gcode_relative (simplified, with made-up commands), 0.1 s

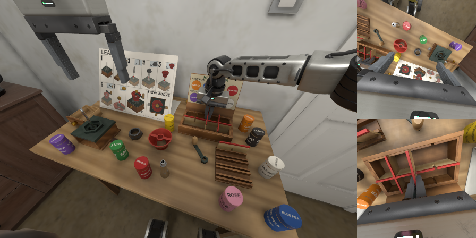R 528 -57 67, 1 1 -100, 16 99 1, 3. L 340 218 312, 0 0 -100, 0 100 0, 110. Base. Head 9 43. Camera 122 12 414, 72 11 -68, 15 -99 0

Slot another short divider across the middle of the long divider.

T1 G91 G1 X0.0 Y0.0 Z-1.7 A0.0 B0.0 C0.0 S0.0
